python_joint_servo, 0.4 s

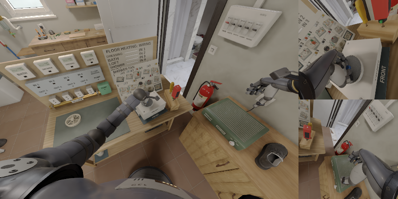R joints 89 88 -75 121 73 -74 43, 469 -401 389, 0 1 -100, 99 -14 0, 61, tips 16 9 124, 21 85 125, 4 85 125, -13 85 122, -27 87 109. L joints 30 13 -35 87 8 -73 31, 603 97 106, 0 1 -100, -100 8 0, 4, tips 17 -32 107, 19 -59 107, 6 -44 67, -10 -42 60, -21 -41 54. Torso joints 811. Base. Head 8 50. Camera 124 11 718, 64 9 -77, 14 -99 0
right.servo_j([1.559, 1.532, -1.314, 2.108, 1.272, -1.292, 0.746])
right.gripper.move(0.061)
right.move_thumb(0.016, 0.009, 0.124)
right.move_index(0.021, 0.085, 0.125)
right.move_middle(0.004, 0.085, 0.125)
right.move_ring(-0.013, 0.085, 0.122)
right.move_little(-0.027, 0.087, 0.109)
left.servo_j([0.525, 0.219, -0.619, 1.519, 0.147, -1.271, 0.533])
left.gripper.move(0.004)
left.move_thumb(0.017, -0.032, 0.107)
left.move_index(0.019, -0.059, 0.107)
left.move_middle(0.006, -0.044, 0.067)
left.move_ring(-0.010, -0.042, 0.060)
left.move_little(-0.021, -0.041, 0.054)
torso.move(0.811)
base.move(0.000, 0.000, 0.000)
head.move(0.138, 0.873)

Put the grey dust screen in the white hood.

right.servo_j([1.560, 1.530, -1.312, 2.106, 1.273, -1.294, 0.745])
right.move_thumb(0.015, 0.009, 0.124)
right.move_little(-0.027, 0.086, 0.109)
left.servo_j([0.525, 0.221, -0.625, 1.511, 0.149, -1.266, 0.537])
left.gripper.move(0.006)
left.move_thumb(0.017, -0.030, 0.107)
left.move_index(0.019, -0.061, 0.108)
left.move_ring(-0.010, -0.042, 0.059)
left.move_little(-0.022, -0.041, 0.054)
torso.move(0.810)
